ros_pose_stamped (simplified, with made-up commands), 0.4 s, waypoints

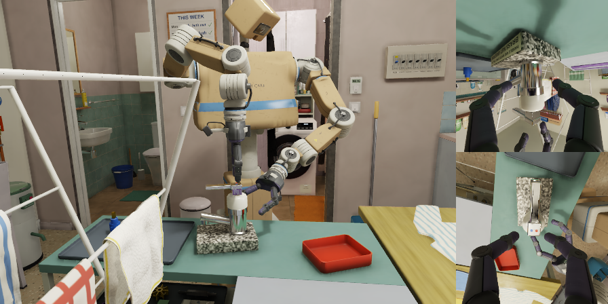R 487 -152 207, 0 0 -100, -99 12 0, 43, tips 0 -30 146, 0 29 147. L 450 -105 89, 54 -72 -43, 80 60 0, 70, tips 0 44 146, 0 -43 147. Base. Camera 1307 -333 448, -96 19 -21, 20 98 -3
right_pose: {position: {x: 0.4872, y: -0.1518, z: 0.2071}, orientation: {x: -0.663, y: 0.749, z: 0.000, w: 0.001}}
right_gripper: {position: 0.0429}
right_thumb: {thumb_x: 0.0000, thumb_y: -0.0303, thumb_z: 0.1457}
right_index: {index_x: 0.0000, index_y: 0.0291, index_z: 0.1469}
left_pose: {position: {x: 0.4498, y: -0.1046, z: 0.0889}, orientation: {x: 0.377, y: 0.757, z: -0.239, w: 0.477}}
left_gripper: {position: 0.0696}
left_thumb: {thumb_x: 0.0000, thumb_y: 0.0435, thumb_z: 0.1463}
left_index: {index_x: 0.0000, index_y: -0.0427, index_z: 0.1467}
base: {forward: 0.0000, left: 0.0000, turn_left: 0.000}

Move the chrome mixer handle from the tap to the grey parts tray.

right_pose: {position: {x: 0.4850, y: -0.1516, z: 0.2080}, orientation: {x: -0.663, y: 0.749, z: 0.000, w: 0.001}}
right_gripper: {position: 0.0433}
right_thumb: {thumb_x: 0.0000, thumb_y: -0.0304, thumb_z: 0.1456}
right_index: {index_x: 0.0000, index_y: 0.0295, index_z: 0.1469}
left_pose: {position: {x: 0.4507, y: -0.1035, z: 0.0889}, orientation: {x: 0.377, y: 0.757, z: -0.239, w: 0.477}}
left_gripper: {position: 0.0698}
left_thumb: {thumb_x: 0.0000, thumb_y: 0.0433, thumb_z: 0.1463}
base: {forward: -0.0001, left: 0.0001, turn_left: 0.000}
